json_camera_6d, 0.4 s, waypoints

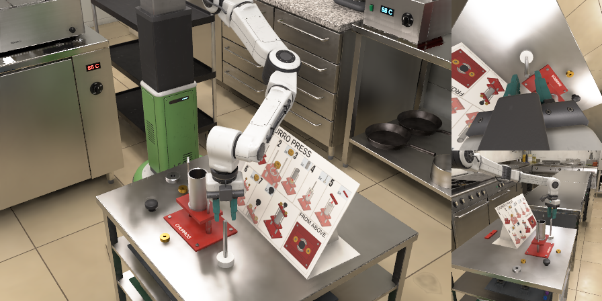R -2 171 1528, 1 85 53, -100 5 -7, 34. Base. Camera 1949, -1 -85 -53
{"arm": {"position": [-0.002, 0.171, 1.528], "rotation": [0.085, 0.528, -0.845, -0.996, 0.053, -0.068], "gripper": 0.034}, "base": [0.000, 0.000, 0.000]}

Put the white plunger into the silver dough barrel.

{"arm": {"position": [-0.002, 0.206, 1.550], "rotation": [0.085, 0.527, -0.846, -0.996, 0.053, -0.067], "gripper": 0.034}, "base": [0.000, 0.000, 0.000]}
